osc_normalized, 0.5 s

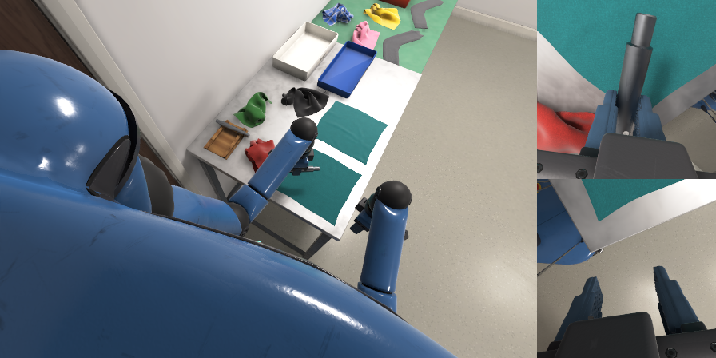R 422 -119 102, 0 0 -100, 97 -25 0, 56. L 497 153 93, 1 0 -100, -85 -53 0, 22. Base. Head 30 64. Camera 85 31 861, 38 22 -90, 50 -87 0

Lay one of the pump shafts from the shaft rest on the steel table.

[-0.008, -0.007, -0.033, 0.002, -0.003, 0.132, 0.02, 0.016, -0.246, -0.093, 0.008, 0.005, -0.428, 1.00, 0.000, 0.000, 0.000, 0.000, 0.000]
